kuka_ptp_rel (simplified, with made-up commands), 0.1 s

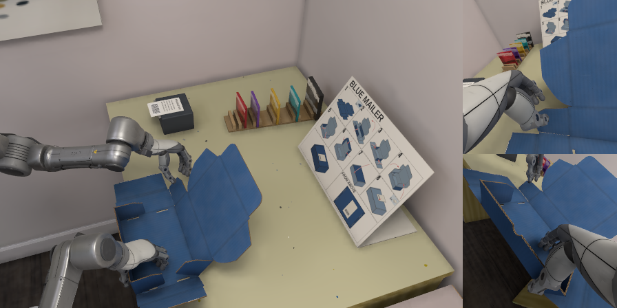R joints 22 30 -55 116 12 -76 44, 517 -75 21, -5 -3 -100, 92 40 -6, 80, tips 11 3 134, 25 99 136, 6 99 135, -11 99 131. L joints 23 16 -25 96 2 -74 66, 688 179 66, 14 -31 -94, -90 -43 0, 30, tips 15 -27 134, 25 -74 135, 6 -74 135, -11 -74 132. Torso joints 796. Base. Camera 534 -736 1074, 23 67 -71, 95 -32 1

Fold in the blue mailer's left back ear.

R: GRIP(82.6)
R: SET_thumb({thumb_x -0.2, thumb_y 2.9, thumb_z 0.6})
R: SET_index({index_x -0.1, index_y -1.5, index_z -0.1})
R: SET_middle({middle_x 0.3, middle_y -8.2, middle_z 0.1})
R: SET_ring({ring_x 0.0, ring_y -3.1, ring_z 0.0})
L: PTP_REL {A1 -1.33, A2 -0.13, A3 -0.29, A4 0.23, A5 -0.64, A6 1.15, A7 0.01}
L: GRIP(30.7)
